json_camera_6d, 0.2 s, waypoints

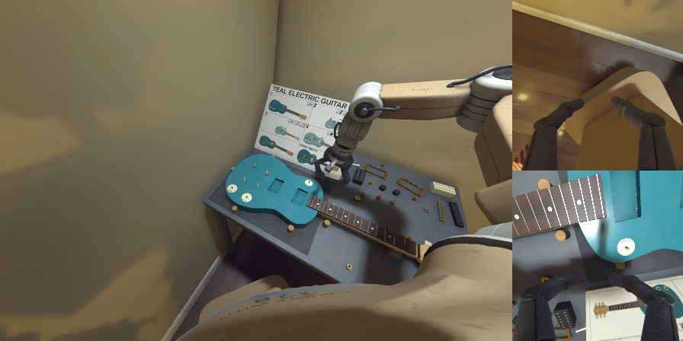R 268 32 645, 0 65 76, -71 -53 46, 30, tips 0 -24 130, 0 23 131. L -321 726 577, 0 66 75, 22 -74 64, 40, tips 0 28 146, 0 -28 147. Base. Head -20 49. Camera 1343, 0 -66 -75
{"right": {"position": [0.268, 0.032, 0.645], "rotation": [-0.700, 0.542, -0.465, -0.714, -0.532, 0.455], "gripper": 0.030, "thumb": [0.000, -0.024, 0.130], "index": [0.000, 0.023, 0.131]}, "left": {"position": [-0.321, 0.726, 0.577], "rotation": [-0.976, -0.165, 0.145, 0.219, -0.735, 0.641], "gripper": 0.040, "thumb": [0.000, 0.028, 0.146], "index": [0.000, -0.028, 0.147]}, "base": [0.000, 0.000, 0.000], "head": [-0.351, 0.849]}

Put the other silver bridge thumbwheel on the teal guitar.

{"right": {"position": [0.363, 0.053, 0.633], "rotation": [-0.391, 0.696, -0.602, -0.921, -0.295, 0.256], "gripper": 0.030, "thumb": [0.000, -0.024, 0.130], "index": [0.000, 0.023, 0.131]}, "left": {"position": [-0.322, 0.726, 0.578], "rotation": [-0.976, -0.165, 0.145, 0.219, -0.735, 0.641], "gripper": 0.040, "thumb": [0.000, 0.028, 0.146], "index": [0.000, -0.028, 0.146]}, "base": [0.000, 0.000, 0.000], "head": [-0.348, 0.849]}
